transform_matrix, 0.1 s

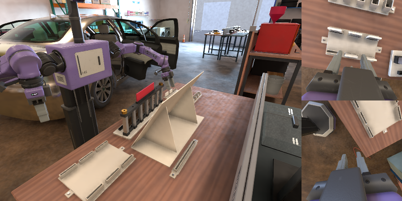R 370 -430 211, 0 0 -100, 91 -42 0, 29. L 479 424 60, 37 0 -93, -2 -100 -1, 56. Base. Camera 992 -650 537, -49 75 -45, 84 54 -1
right matrix: 0.422 0.907 0.004 0.370 0.907 -0.422 0.001 -0.430 0.002 0.003 -1.000 0.211; gripper: 0.029
left matrix: 0.930 -0.021 0.367 0.479 -0.021 -1.000 -0.002 0.424 0.367 -0.006 -0.930 0.060; gripper: 0.056
base: 0.000 0.000 0.000

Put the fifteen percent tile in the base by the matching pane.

left matrix: 0.930 -0.021 0.368 0.480 -0.022 -1.000 -0.003 0.423 0.368 -0.006 -0.930 0.039
